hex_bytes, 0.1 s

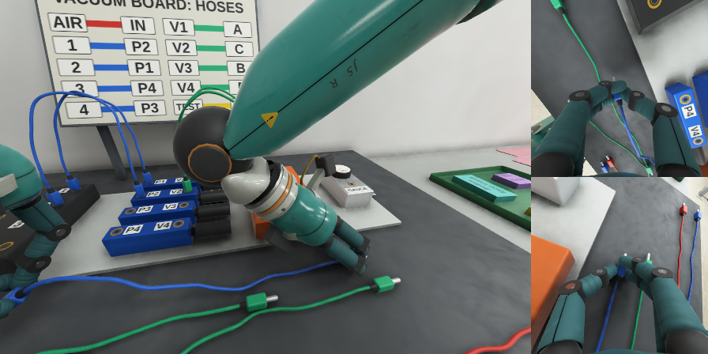R 116 227 189, 69 71 10, 48 -36 -80, 5, tips 0 -12 144, 12 7 147, -12 14 147. L -252 184 112, -18 98 -4, 30 10 95, 0, tips 0 8 143, 12 1 143, -12 -14 147. Base. Head 0 29. Camera 246, 0 48 88, 100 0 0

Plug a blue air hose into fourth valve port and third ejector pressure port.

800800800800800800FFF8008957A78007877B580077F7BF800800800800800800FFF800800800800800800800800800800800800800800
